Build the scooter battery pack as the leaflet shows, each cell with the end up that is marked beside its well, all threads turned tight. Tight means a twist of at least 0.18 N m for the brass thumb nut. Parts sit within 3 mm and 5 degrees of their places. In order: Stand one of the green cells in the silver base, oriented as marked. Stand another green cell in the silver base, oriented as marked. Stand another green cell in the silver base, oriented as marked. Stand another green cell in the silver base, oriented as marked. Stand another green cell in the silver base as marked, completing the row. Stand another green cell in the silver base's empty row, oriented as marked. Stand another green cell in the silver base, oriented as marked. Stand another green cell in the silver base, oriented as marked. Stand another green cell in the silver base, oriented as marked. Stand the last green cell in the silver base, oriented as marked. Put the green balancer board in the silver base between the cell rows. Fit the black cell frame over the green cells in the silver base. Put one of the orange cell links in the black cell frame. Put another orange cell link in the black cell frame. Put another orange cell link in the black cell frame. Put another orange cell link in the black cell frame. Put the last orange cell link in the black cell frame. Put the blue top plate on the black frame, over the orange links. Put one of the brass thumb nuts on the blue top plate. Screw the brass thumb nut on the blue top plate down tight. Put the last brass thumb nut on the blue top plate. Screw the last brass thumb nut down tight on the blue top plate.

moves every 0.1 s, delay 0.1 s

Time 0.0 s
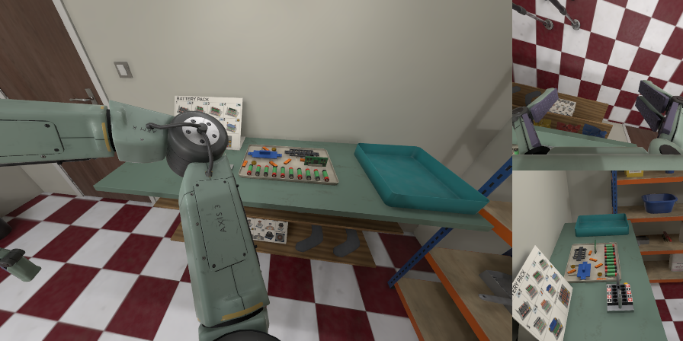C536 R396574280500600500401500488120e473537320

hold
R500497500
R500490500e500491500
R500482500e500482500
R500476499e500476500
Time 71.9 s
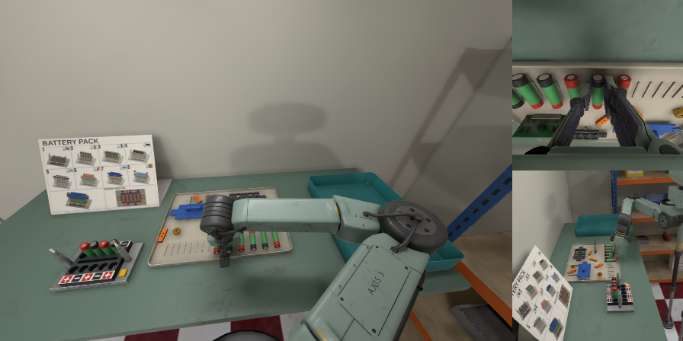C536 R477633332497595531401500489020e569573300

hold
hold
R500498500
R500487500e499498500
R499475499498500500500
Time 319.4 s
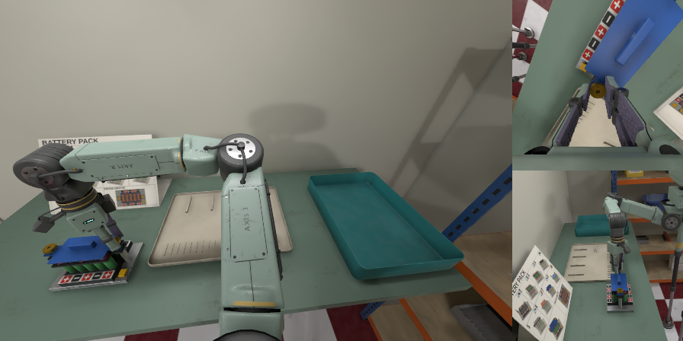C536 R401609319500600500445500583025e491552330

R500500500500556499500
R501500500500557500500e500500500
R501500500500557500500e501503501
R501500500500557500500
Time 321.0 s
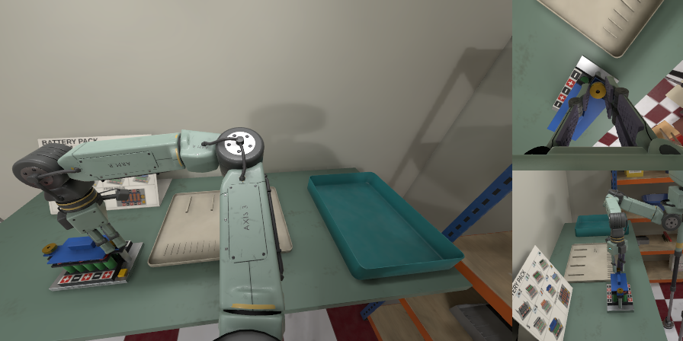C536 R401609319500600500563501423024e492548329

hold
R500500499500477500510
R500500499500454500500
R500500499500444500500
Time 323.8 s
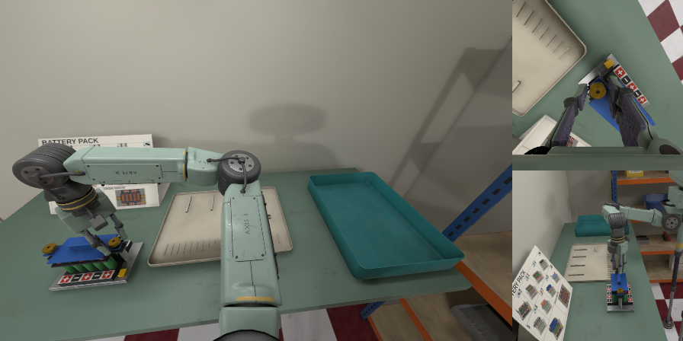C536 R402608319500600500451500413035e489564333

hold
R500500500
hold
R500500500500504500466
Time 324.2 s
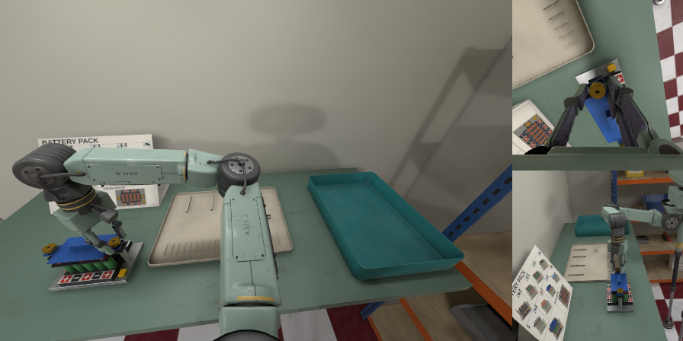C536 R402609319500600500469500405035e489565334

R500500500500523500500
R500500500500543500500
R500500500500554500500
R500500499500555500500
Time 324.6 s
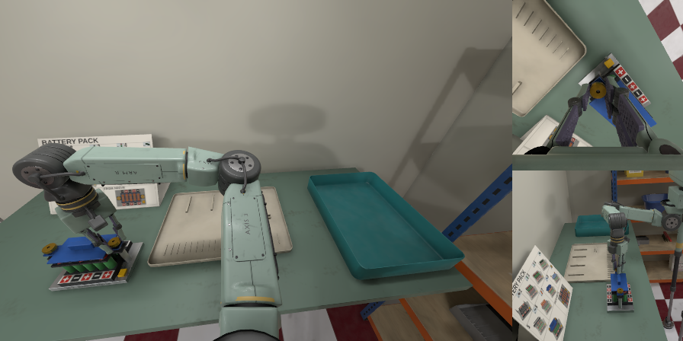C536 R402609319500600500433500425025e489564333

R500500500500556500500
R500500500500556500500
R500500500500556500500
R500500500500556500500
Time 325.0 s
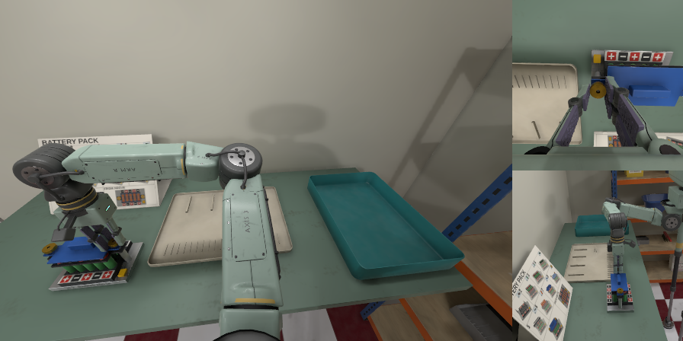C536 R402609319500600500400500497025e490559332

R500500500500556500500
R500500500500557500500
R500500500500557500500
R500500500500556500500e500496499
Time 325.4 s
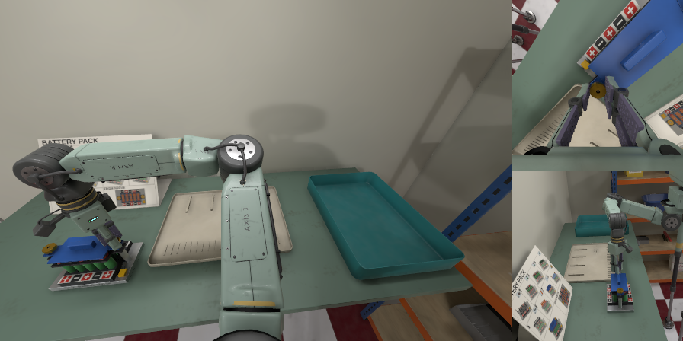C536 R402609319500600500429500571025e491553330

R500500500500557500500
R500500500500556500500e499505502
R500500501500556500500e499504501
R500500501500556500500e500499499
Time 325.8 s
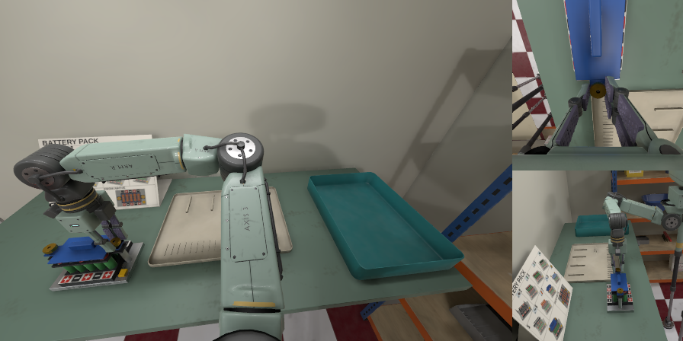C536 R401609319500600500502500600025e491551330

R500500501500557500500e500501500
R501500500500556500500
R501500500500557500500e500500500
R501500500500556500500e500503501
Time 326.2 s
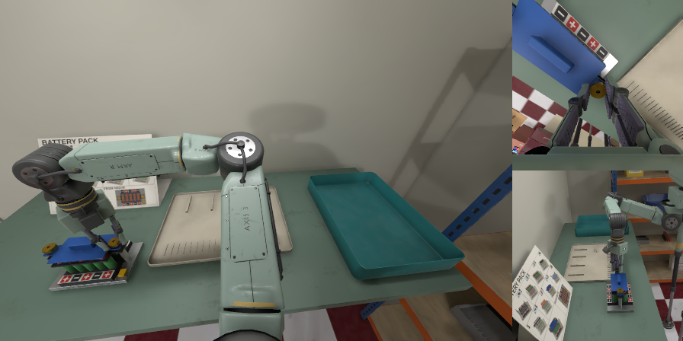C536 R401609319499600500575500566025e491551330

R501500500499556500500
R501500500499557500500e500501501
R501500500500557500500e500501501
R501500500500555499500e500498499
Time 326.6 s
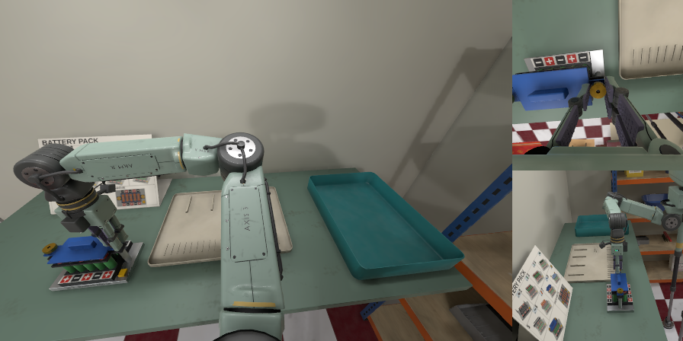C536 R401609319499600500599501490025e492551330

R501501500500556499500e499501500
R501501500500553500500
R501500499500533500500
hold
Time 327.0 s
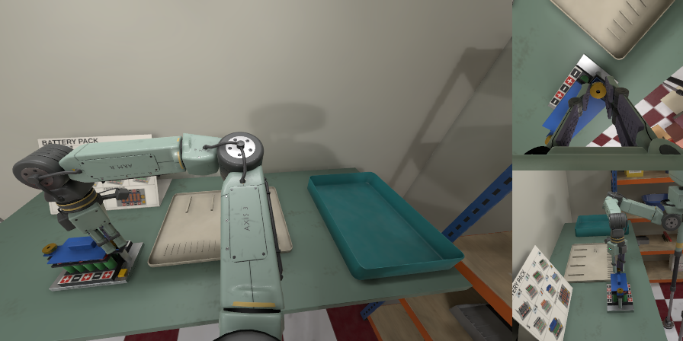C536 R401609319499600500565501424025e491551330

hold
hold
R500500500500500500500
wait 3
R500500499500478500510
R501500499500456500500
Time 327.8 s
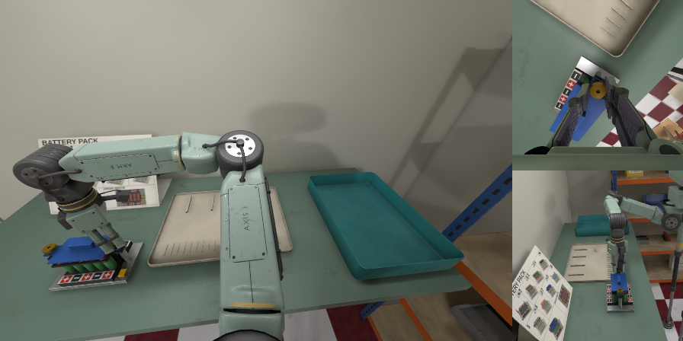C536 R401609320500600500561501421025e491550329

R501501499500446499500
R500501500500447499500
R499500500500447500500
R500500500500447500500e498517505
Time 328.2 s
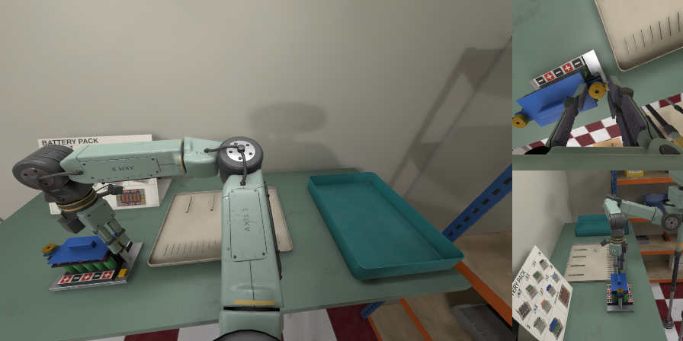C536 R402609319500600500598500478035e491555331

R500500500500446500500
R500500500500447500500
R500500500500446500500
R500500500500446500500
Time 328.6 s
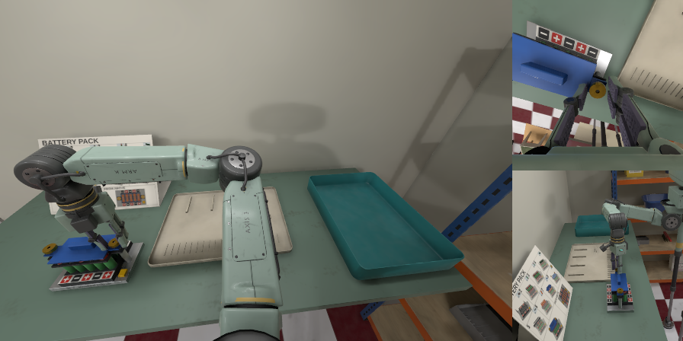C536 R401609319500600500585500552035e490561333

R500500500500446500500
R500500500500446500500e500497499
R500501500500447500500
R500500500500447500500
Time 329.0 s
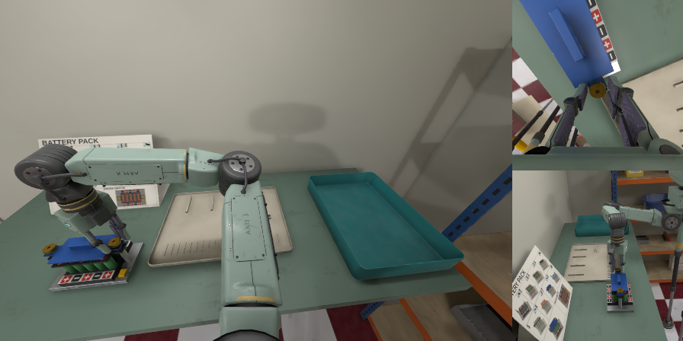C536 R402609319500600500524500597035e490563333

R500500500500446500500e499499500
R500500500500447500500e501494499
R500500500500447500500
R500500500500451500500
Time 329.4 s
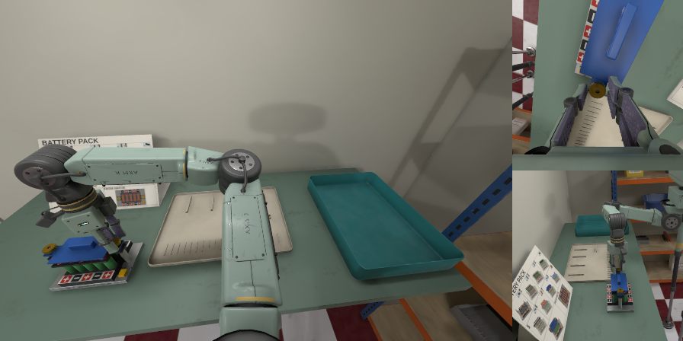C536 R402609319500600500449500586035e490563333

R500500500500469500500
R500500500500488500500
hold
hold
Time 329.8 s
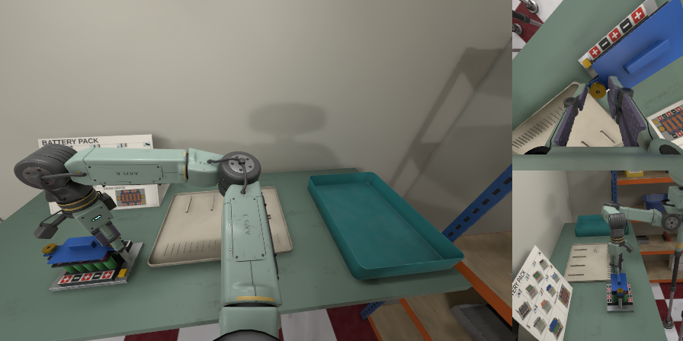C536 R402609319500600500415500553035e489565334

R500500500500522500465
R500500500500543500500
R500500500500553500500
R500500500500553500500
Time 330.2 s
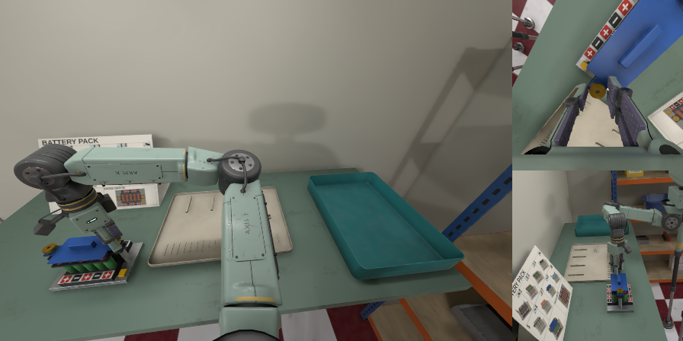C536 R401609319500600500434500576030e490563333

R500500500500553500500
R500500500500554500500
R500500500500553500500
R500500500500553500500
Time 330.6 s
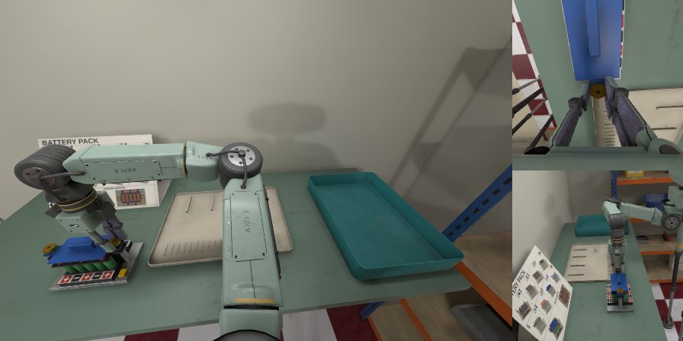C536 R402609319500600500506500600025e491557332

R500500501500554500500
R500500500500551500500
R501499500500540499500
R501499499500526499500e500495498
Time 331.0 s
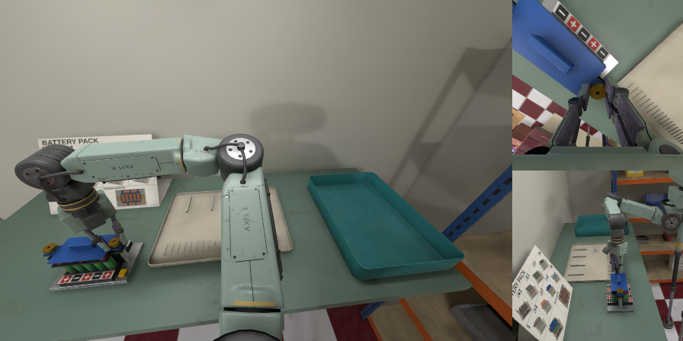C536 R401609319499600500573501569025e491551330

R500500500500489500500
hold
R499500501500490501500
hold
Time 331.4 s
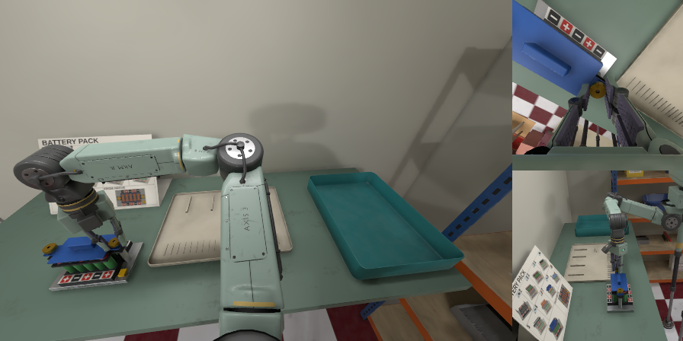C536 R401609319500600500575500566024e491552330

hold
R499500501500504501500
R499500501500510501500
R499500501500514500500
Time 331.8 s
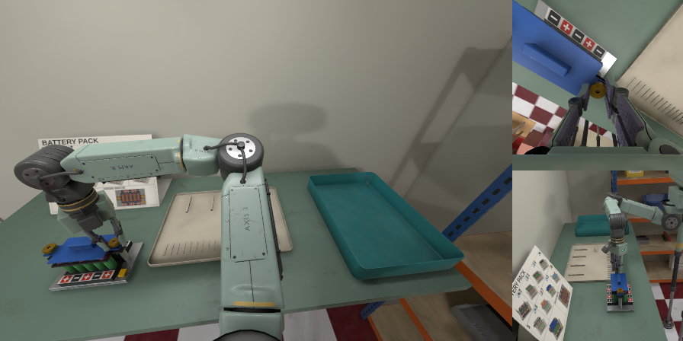C536 R402609319499600500577500564024e491552330

R499500501500516500500e499500500
R499500501500516500500e499508503
R499500501500515500500
R500500501500515500500
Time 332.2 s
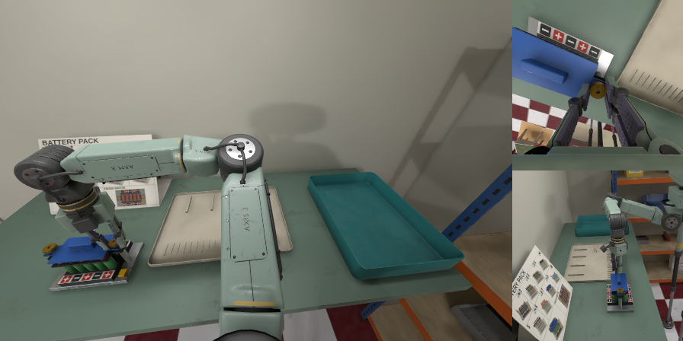C536 R401609319500600500589500546025e491552330

R500500501501514501500
R500500501501509500500
hold
R500500501500501500500
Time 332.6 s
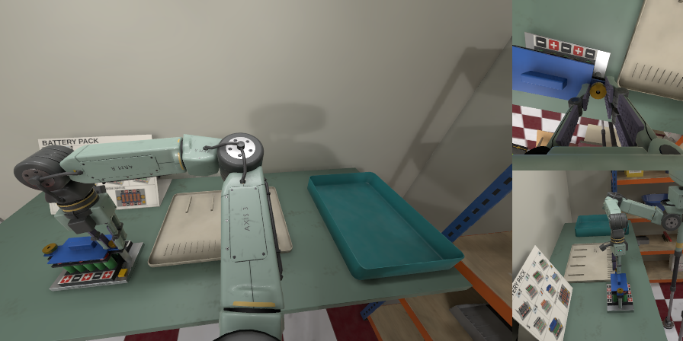C536 R401609319500600501595500532024e491551330

hold
R500500501500501500500
R500500501500506500500
R500500501500512500500
R500500500500514500500
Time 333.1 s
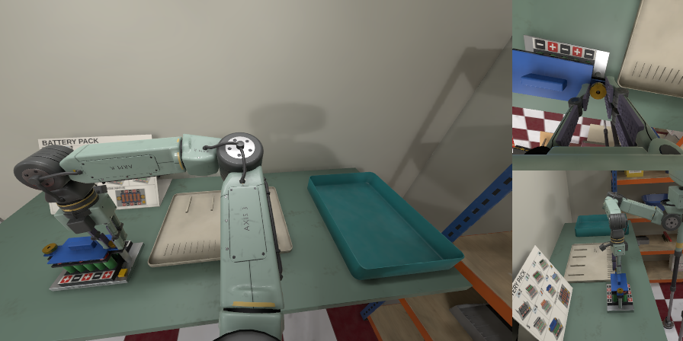C536 R401610320500600500596500527025e491551330

R500500500500515500500
R500499500500515500500e501500500
R500499500500515500500e499506502
R500499500500514500500e499511504
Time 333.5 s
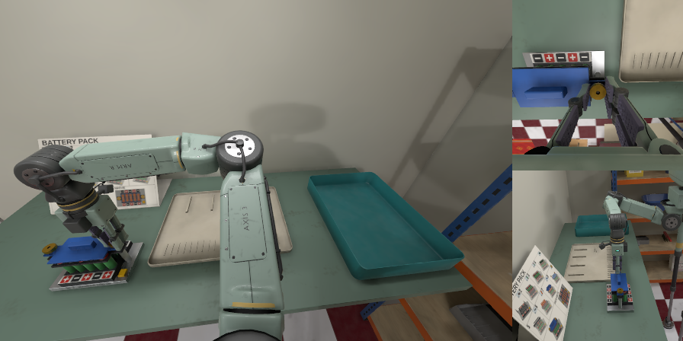C536 R401609320500600500600500505024e491550329

R500500499500513500500
R500500499500509501500
hold
hold
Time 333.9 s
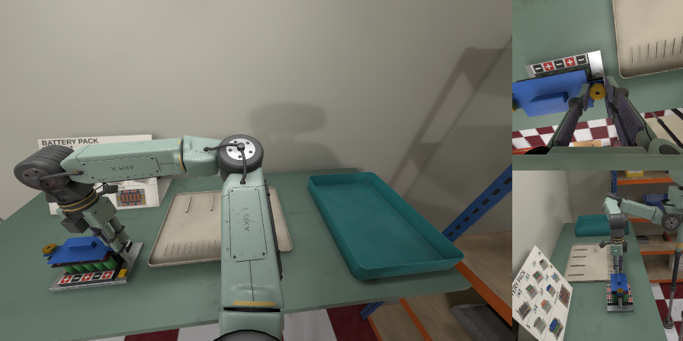C536 R401610320500600501600501491024e491553330

R499500499500501500512
hold
hold
hold
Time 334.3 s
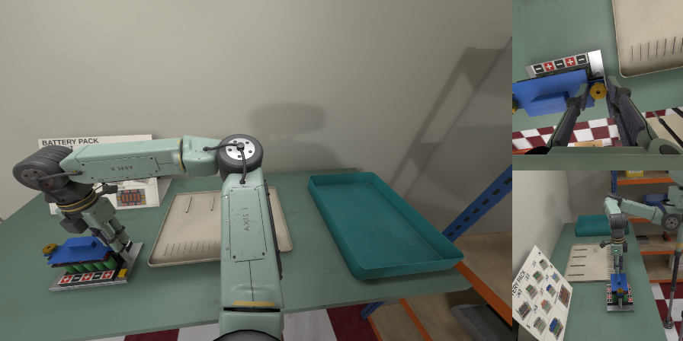C536 R401609319500600501600501490033e491552330

R500498501
R500490501
R499480501500498500500
R496468500500493500500
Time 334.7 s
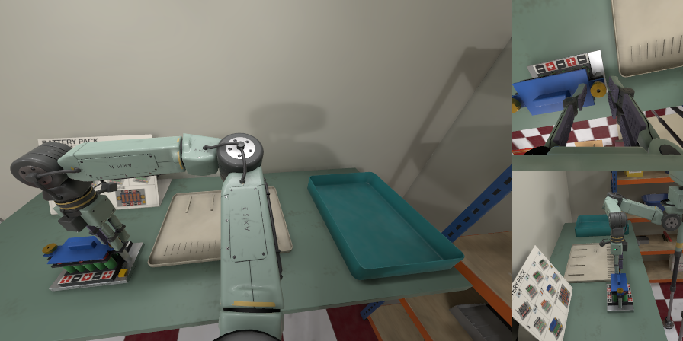C536 R401607320499600501600501490036e491552330

R492460500500486500500
R484457499500477500500
R478460497500469500500e472495494
R475464497500466500500
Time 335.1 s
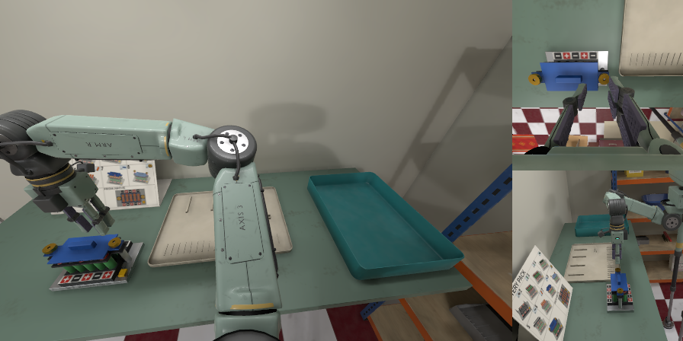C536 R396590320499600501599501515036e487547328

R476467497500467499500
R482474497500475499500
R488482498500483500500
R494491500501491501500
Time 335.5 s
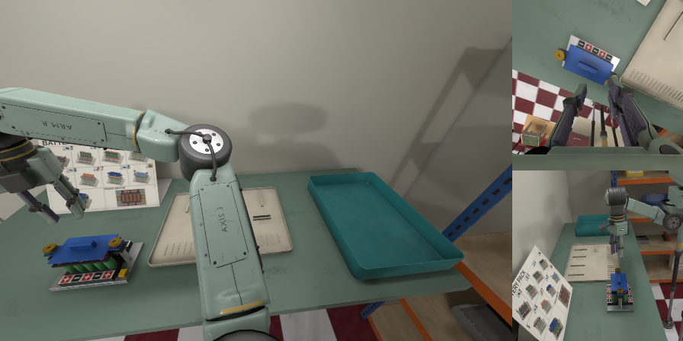C536 R388578318500600500584500554036e475545324

hold
R499500500500499500500
hold
hold
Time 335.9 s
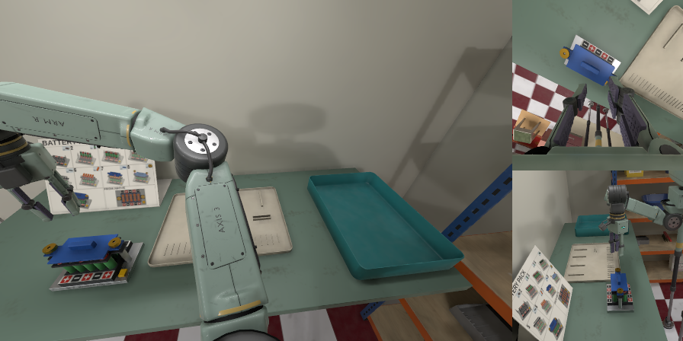C536 R387576318499600500581500559036e473544323

hold
hold
hold
hold
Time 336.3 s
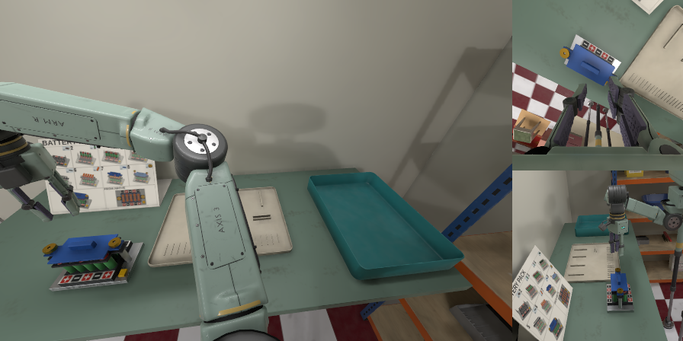C536 R387576318500600500581500559036e473544323

hold
hold
hold
hold
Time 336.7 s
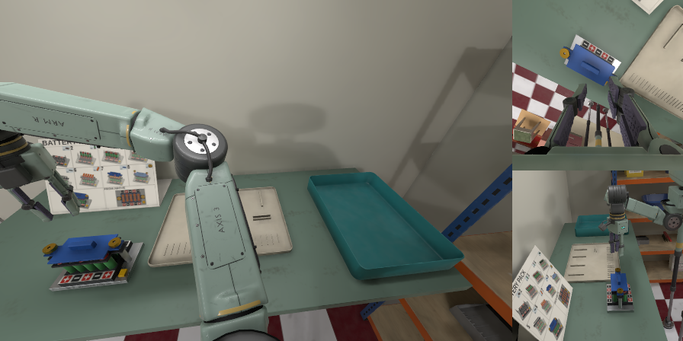C536 R387576318499600500581500559036e473544323

done
